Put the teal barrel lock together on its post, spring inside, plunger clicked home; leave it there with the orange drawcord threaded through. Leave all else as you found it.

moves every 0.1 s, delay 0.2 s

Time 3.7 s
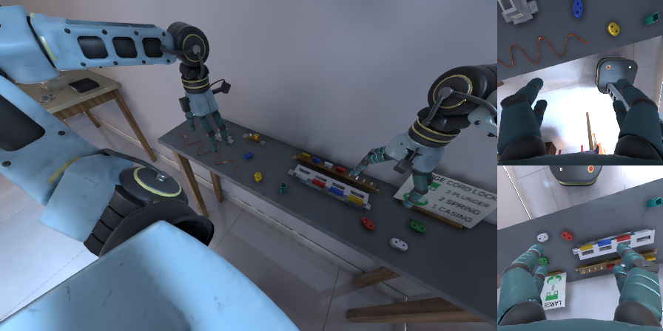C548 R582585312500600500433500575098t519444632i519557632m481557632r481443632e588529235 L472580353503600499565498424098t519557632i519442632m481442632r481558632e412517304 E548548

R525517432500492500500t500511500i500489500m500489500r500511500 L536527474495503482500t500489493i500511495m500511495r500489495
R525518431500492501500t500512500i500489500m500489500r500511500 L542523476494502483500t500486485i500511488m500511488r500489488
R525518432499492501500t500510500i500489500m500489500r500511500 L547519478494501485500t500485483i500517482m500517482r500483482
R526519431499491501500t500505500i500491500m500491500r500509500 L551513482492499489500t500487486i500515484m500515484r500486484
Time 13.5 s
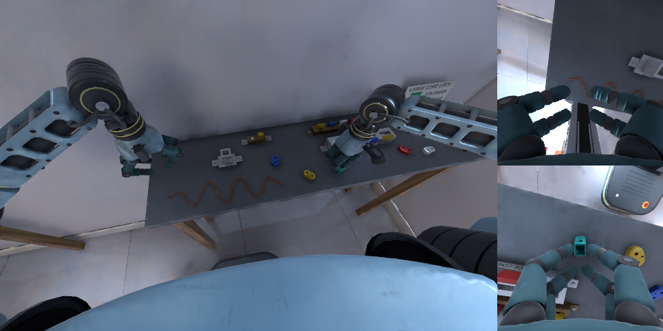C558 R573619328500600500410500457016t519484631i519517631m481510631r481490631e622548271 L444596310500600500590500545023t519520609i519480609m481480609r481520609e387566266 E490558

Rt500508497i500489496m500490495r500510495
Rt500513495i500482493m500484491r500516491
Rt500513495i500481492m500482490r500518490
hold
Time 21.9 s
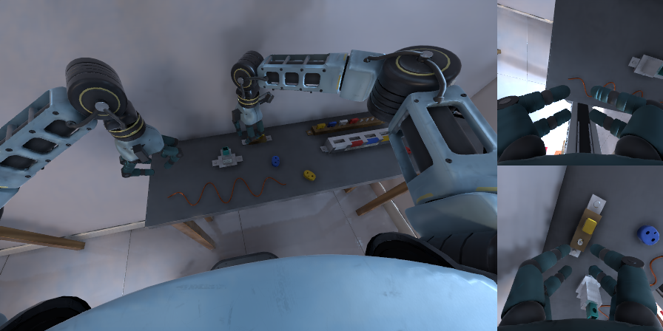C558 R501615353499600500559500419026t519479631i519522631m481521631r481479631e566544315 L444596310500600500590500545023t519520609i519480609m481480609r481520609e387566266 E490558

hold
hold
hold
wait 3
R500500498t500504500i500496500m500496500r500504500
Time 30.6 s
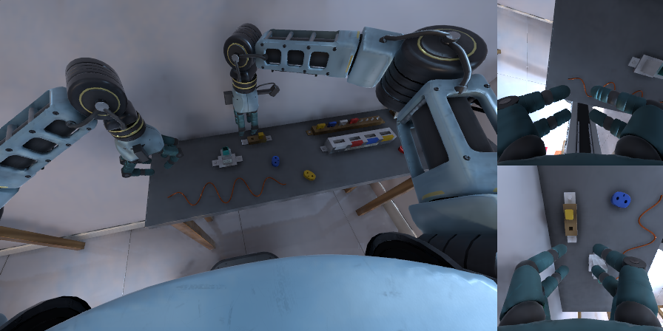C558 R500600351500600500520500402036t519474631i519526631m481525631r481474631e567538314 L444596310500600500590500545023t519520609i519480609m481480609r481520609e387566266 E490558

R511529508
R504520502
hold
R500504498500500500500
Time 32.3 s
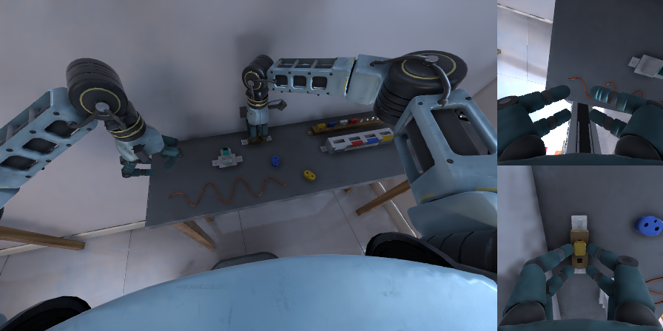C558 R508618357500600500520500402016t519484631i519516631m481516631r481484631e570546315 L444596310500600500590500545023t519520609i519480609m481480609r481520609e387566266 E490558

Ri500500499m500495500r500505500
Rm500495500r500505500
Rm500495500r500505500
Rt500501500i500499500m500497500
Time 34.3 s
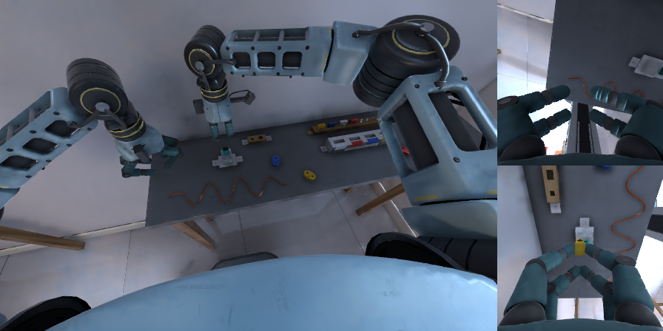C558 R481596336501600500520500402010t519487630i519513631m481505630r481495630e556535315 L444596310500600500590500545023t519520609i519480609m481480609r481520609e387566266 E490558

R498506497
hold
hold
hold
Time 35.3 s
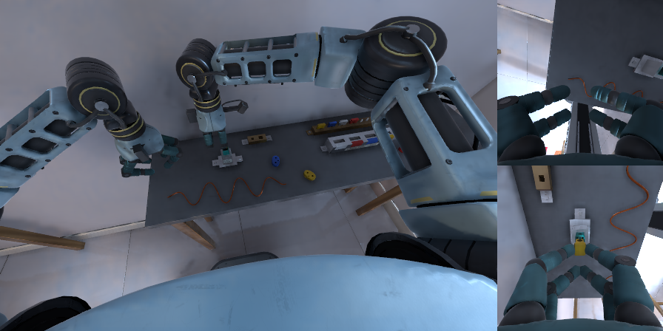C558 R478600333500600500520500402010t519487630i519513631m481505630r481495630e552536314 L444596310500600500590500545023t519520609i519480609m481480609r481520609e387566266 E490558

R501507499
R501507499
R501507499
R501507499
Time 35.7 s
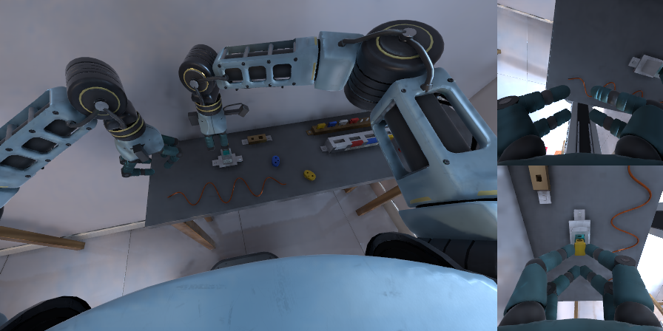C558 R479602333500600500519500402010t519487630i519513631m481505630r481495630e552537315 L444596310500600500590500545023t519520609i519480609m481480609r481520609e387566266 E490558

R501507499
R501505499
hold
hold
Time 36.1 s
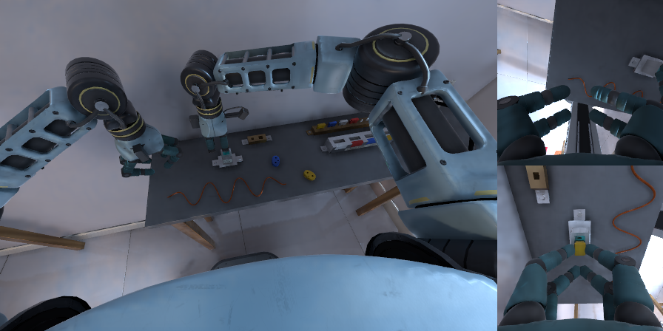C558 R479605333500600500519500402010t519487630i519513631m481505630r481495630e552538315 L444596310500600500590500545023t519520609i519480609m481480609r481520609e387566266 E490558

R501501499t500515494i500475487m500478487r500522487
R501503499t500526485i500461472m500465472r500535472
R501505499t500534477i500453457m500457457r500543457
R501507499m500457456r500543456
R501509500i500453457
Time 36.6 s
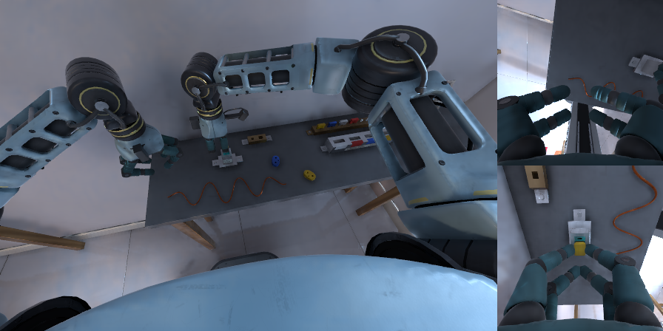C558 R478606333500600500519500402010t519487630i519513631m481505630r481495630e552538315 L444596310500600500590500545023t519520609i519480609m481480609r481520609e387566266 E490558

R501511500
R501512500
R502512500500500501500
hold
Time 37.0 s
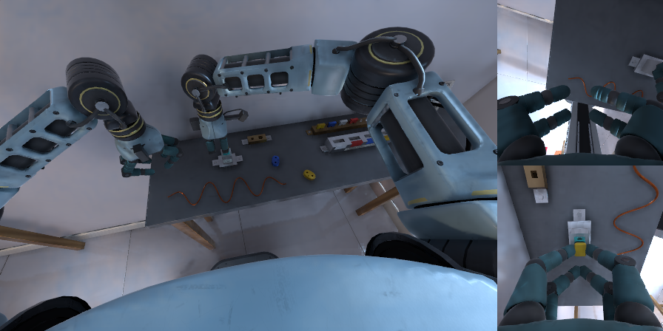C558 R478607333501600500519500402008t519488629i519513630m481504630r481495630e551539315 L444596310500600500590500545023t519520609i519480609m481480609r481520609e387566267 E490558

hold
hold
R501506500t500519491i500472484m500474482r500526482 L503503499500498500500
R501501500t500500501i500500501m500501500r500501500 L504507497500496500500e498498498
R501500500t500498500i500502500m500502500r500498500 L506510495500494500500e497496497
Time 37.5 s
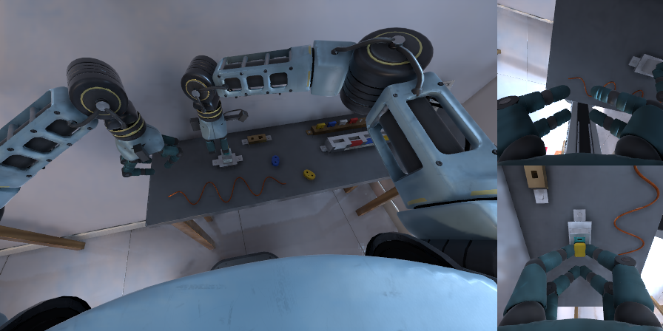C558 R478607334501600501519500402008t519488629i519512630m481504630r481495630e551539316 L444596310500600500590500545023t519520609i519480609m481480609r481520609e387566267 E490558

R502500499t500496500i500504500m500504500r500496500 L506511493500493500500e497495497
R502499499t500489500i500510500m500515500r500484500 L508513491500491500500e496493497
R502496498t500473501i500525500m500527501r500473501 L509517489500489500500e497496497
R502489499t500472501i500527500m500532501r500468501 L510520487500487500500e498499497
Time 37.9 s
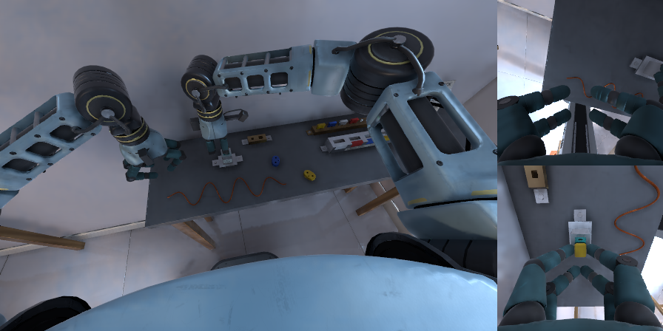C558 R478607333501600500519500402015t519485630i519516631m481508630r481493630e552539315 L446599309500600500587500549023t519520609i519480609m481480609r481520609e387565266 E490558

R505483500t500483500i500519500m500524500r500476500 L511523487500486500500
R516483502500500501500t500494500 L510525488500486500500
R529488505499500504500 L509526489500487500500
R538497507497500514500m500503500r500497500 L509527491500490500500
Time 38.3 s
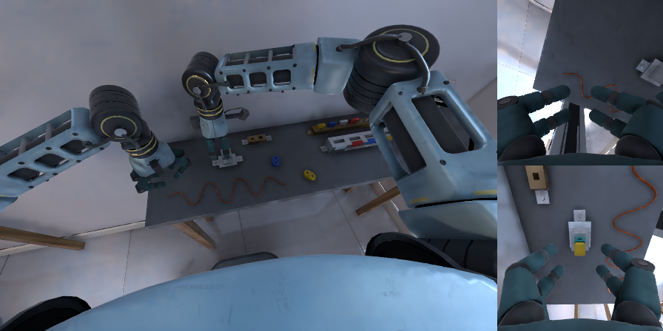C558 R479604333500600500519500402066t519458631i519540631m481537632r481464632e553538315 L448605305500600500580500560023t519520609i519480609m481480609r481520609e386565265 E490558

R540506507495500525500 L508527492500492500500
R536514506493500534500m500501500r500499500 L507527494500493500500
R531520505492500537500 L505526495500494500500
R523526504492500538500 L503522496500495500500
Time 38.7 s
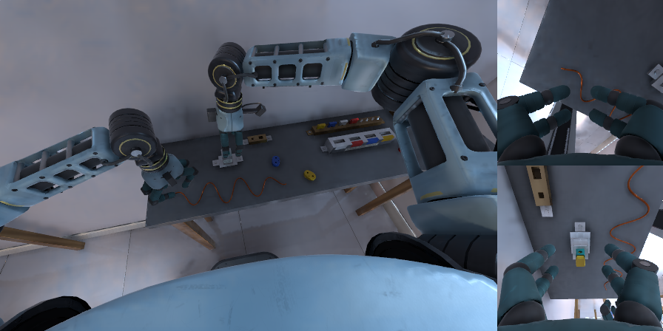C558 R488602335488599498519500402069t518457631i519542631m481542631r481458631e568538314 L451614302500600500571500570023t519520609i519480609m481480609r481520609e386569264 E490558

R517530502492500537500 L501519497
R512529502494500532500 L500515499
R508524501495500525500 L500514499501499500500
R504515501497501516500
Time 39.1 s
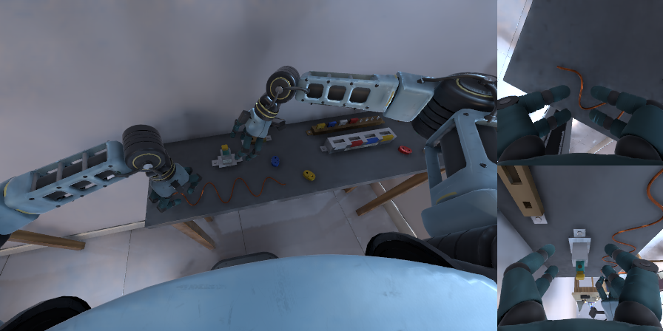C558 R495610336449585489520499402069t518457631i519542631m481543631r481457631e591552307 L452622301500600499567501574023t519520609i519480609m481480609r481520609e386572262 E490558

L500505499
R500502499
hold
hold
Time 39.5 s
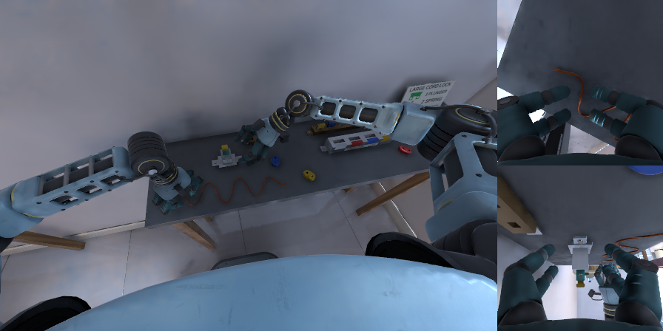C558 R497616337431571486519500402069t518457631i519542631m481543631r481457631e597561302 L452625301500600500566500575023t519520609i519480609m481480609r481520609e386573262 E490558

hold
hold
hold
L501499499
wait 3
Ri500501500
Rt500496501i500504501m500504501r500496501
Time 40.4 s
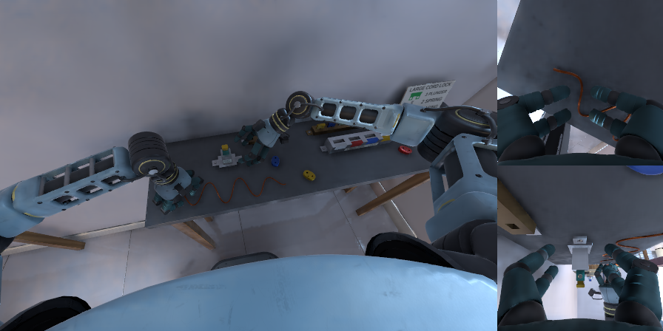C558 R497616337430570486519500402069t518457631i519542631m481543631r481457631e597561302 L452625301500600500566500575023t519520609i519480609m481480609r481520609e387573262 E490558

Rt500489501i500512501m500511501r500489501
Rt500482501i500518501m500518501r500482501
Rt500482499i500519499m500519499r500481499
Rt500487499i500514499
Rt500494499
hold
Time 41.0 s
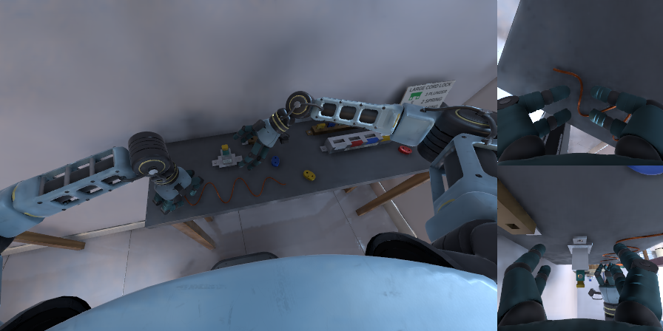C558 R497616337430570486519500402103t518440632i519559632m481559632r481441632e597561302 L452625301500600500566500575023t519520609i519480609m481480609r481520609e387573262 E490558

Rm500502500r500498500
Rm500501500 L500500500
L500502500
L500505500499501499500
L499507499
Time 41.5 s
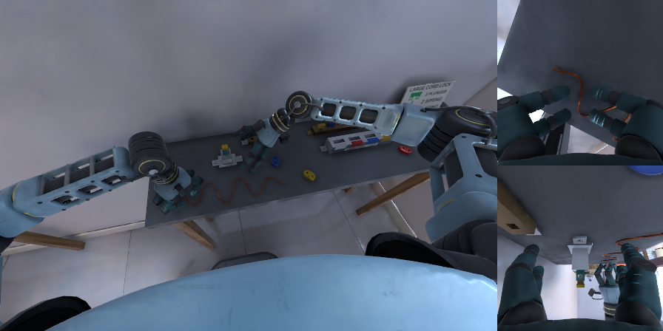C558 R497616337430570486519500402112t518434631i519566631m481566631r481434631e597561302 L452625301500600500566500575023t519520609i519480609m481480609r481520609e387573262 E490558

L499507499
L499507499
L500507499
L500508499
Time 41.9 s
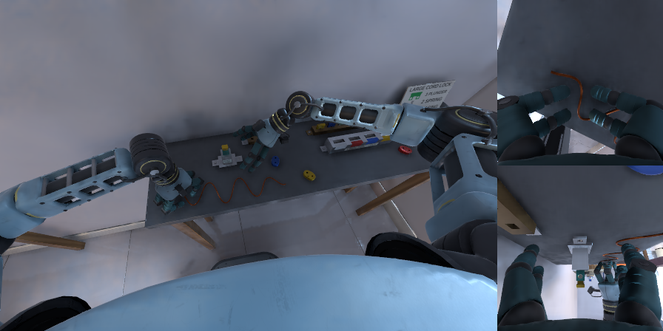C558 R497616337430570486519500402112t518434631i519566631m481566631r481434631e597561302 L452627301501600499567500574023t519520609i519480609m481480609r481520609e387574262 E490558

L500507499
L500505499
L500499499
Li500499501
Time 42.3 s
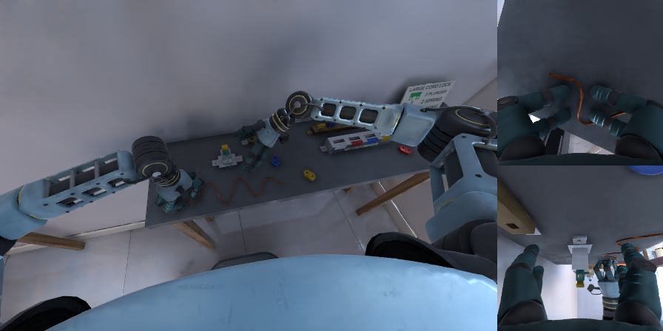C558 R497616337430570486519500402112t518434631i519566631m481566631r481434631e597561302 L452629302500600500567500574023t519520609i519480609m481480609r481520609e387574262 E490558

hold
Lt500501501
hold
hold
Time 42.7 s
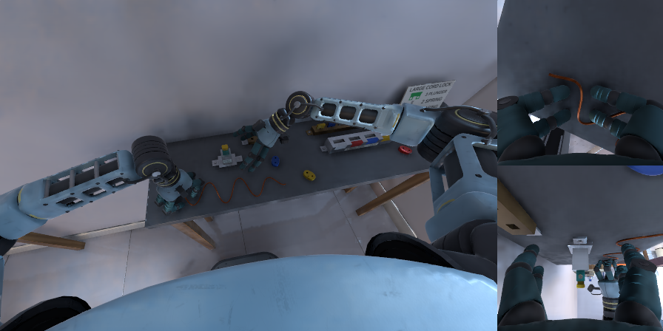C558 R497616337430570486519500402112t518434631i519566631m481566631r481434631e597561302 L452629301500600499567500574024t519520609i519480609m481480609r481520609e387574261 E490558

Lt500495500i500505500m500505500r500495500
hold
L500501499t500495500i500505500m500505500r500495500
Lt500495500i500505500m500505500r500495500
Lt500495500i500505500m500505500r500495500
Lt500495500i500505500m500505500r500495500
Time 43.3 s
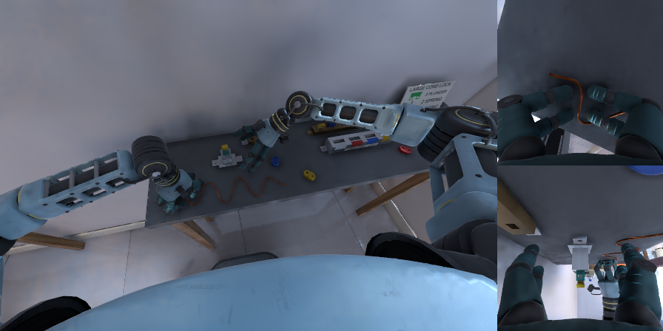C558 R497616337430570486519500402112t518434631i519566631m481566631r481434631e597561302 L452629301501600499567500574015t519515609i519484609m481484609r481516609e387574261 E490558

Lt500495500i500505500m500505500r500495500
Lt500495500i500505500m500505500r500495500
Lt500495500i500505500m500505500r500495500
Lt500495500i500505500m500505500r500495500
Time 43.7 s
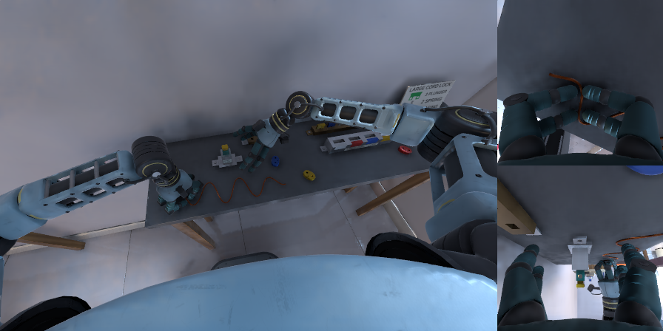C558 R497616337430570486519500402112t518434631i519566631m481566631r481434631e597561302 L452629301500600499567500574003t519509609i519490609m481490609r481510609e387574261 E490558

L500501499t500495500i500505500m500505500r500495500
Lt500495500i500505500m500505500r500495500
L500501499t500495499i500506499m500506499r500494499
L500501499
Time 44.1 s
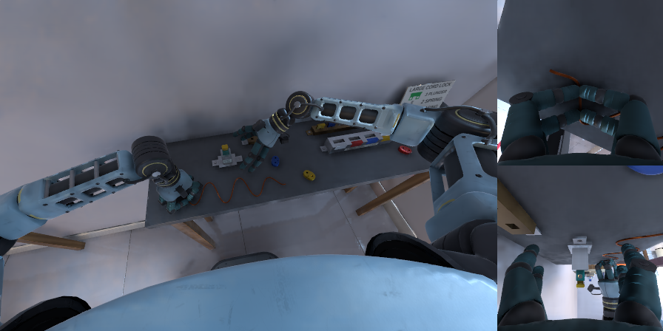C558 R497616337430570486519500402112t518434631i519566631m481566631r481434631e597561302 L452629301500600499567500574000t519505610i519493610m481494610r481507610e387574261 E490558

Li500507498r500494498
L500501499t500491492i500512489m500512489r500487489
Lt500485485i500521478m500521478r500479478
Lt500481479i500525468m500525467r500475467
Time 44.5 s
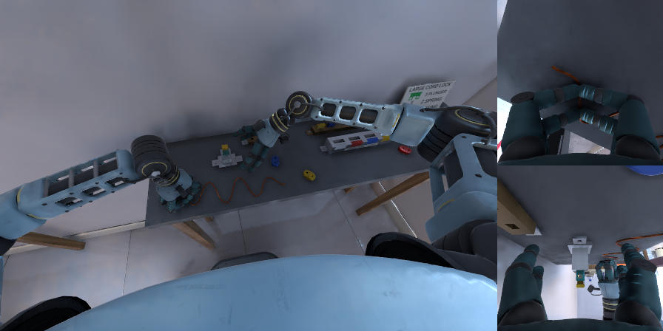C558 R497616337430570486519500402112t518434631i519566631m481566631r481434631e597561302 L452629301500600499567500574000t519504611i519493611m481494612r481506612e387574261 E490558

Li500525469m500525468r500475468
Lt500482480r500476469
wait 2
Rt500512500i500488500m500488500r500512500 L501494499500501500500
L500488500500504500500
Rt500511499i500489499m500489499r500511499 L500481501501514500500
Rt500510499i500490499m500490499r500510499 L499477502501526500500
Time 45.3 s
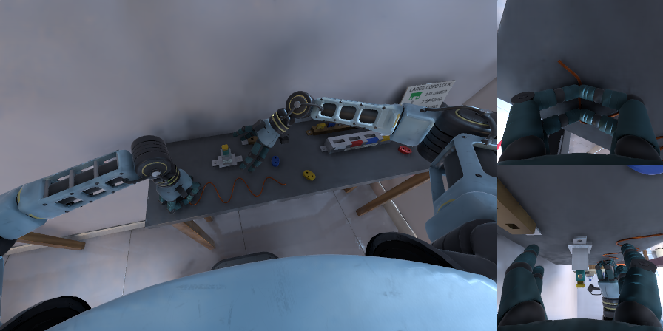C558 R497616337430570486519500402112t518437632i519564632m481564632r481436632e597561302 L452629301501600499567500574000t519504610i519494610m481495611r481505611e387574261 E490558

Rt500511498i500489500m500489500r500510500 L499473503500536500500
Rt500512492i500488495m500488494r500512496 L499472505500543500500
Rt500515485i500488488m500487488r500512489 L499472507500545500500
Rt500516483i500483482m500483482r500515484 L499475510500547500500
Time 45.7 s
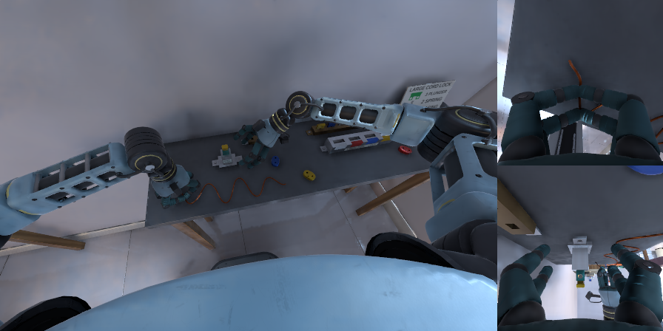C558 R497616337430570486519500402082t518452631i519550631m481550631r481450631e597561302 L452622302501600500582500557000t519504610i519494610m481495611r481505611e386571263 E490558

Rt500510489i500486484m500486485r500515484 L500480512500547500500
Rt500505495i500495494m500495494r500506493 L500484514500547500500
Rt500502498i500496495m500496495r500505494 L500488515500547500500
Rt500502499i500497499m500497499r500502500 L501491517501547500500
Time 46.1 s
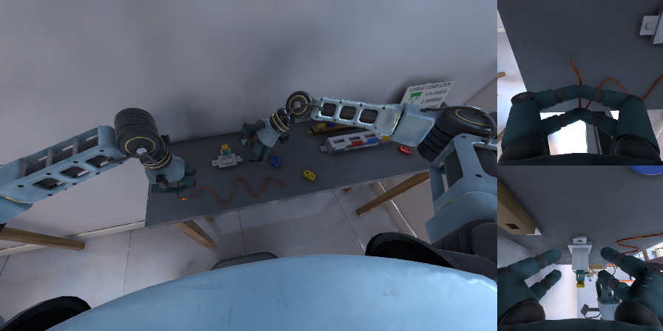C558 R497616337430570486519500402045t519471614i519532616m481531616r481467618e597561302 L451614305500600499600500509000t519504610i519494610m481495611r481505611e387567265 E490558

Rt500507497i500488495m500488495r500511496 L502494519501547500500
Rt500503499i500496499m500496499r500504499 L503495521501547499500
Rt500506497i500490495m500491495r500511494 L504496523500547499500
Rt500496501i500505500m500505500r500496499 L504497524500547500500
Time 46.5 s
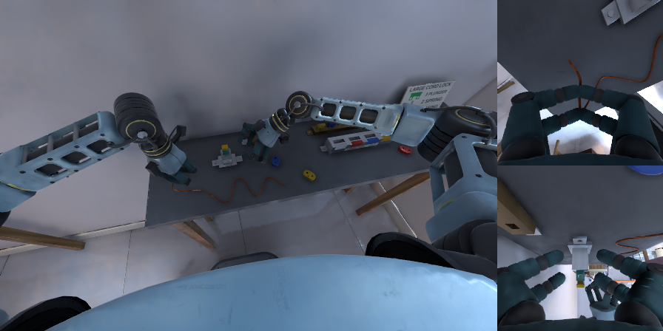C558 R497616337430570486519500402036t519474612i519526612m481526612r481473614e597561302 L452610311500600499591500458000t519504610i519494610m481495611r481505610e388565269 E490558

Ri500505501m500506501 L505498525501547500500
L506498526501547500500m500524469
L507498526501547500500
L508498526501547500500
